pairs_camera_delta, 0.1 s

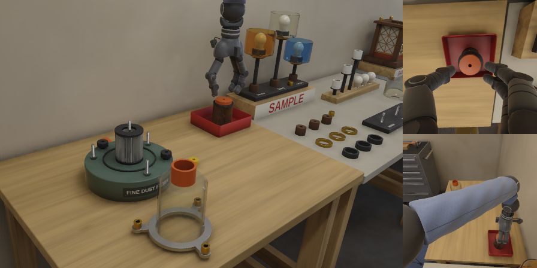R 81 -156 1337, -6 90 43, 80 -21 56, 62, tips 0 -43 177, 15 41 178, -15 42 178. Camera 1345, 7 -90 -43

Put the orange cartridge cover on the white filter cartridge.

position x=-3 y=+19 z=+9 thumb thumb_x=+0 thumb_y=+0 thumb_z=+0 index index_x=+0 index_y=+0 index_z=+0 middle middle_x=+0 middle_y=+0 middle_z=+0
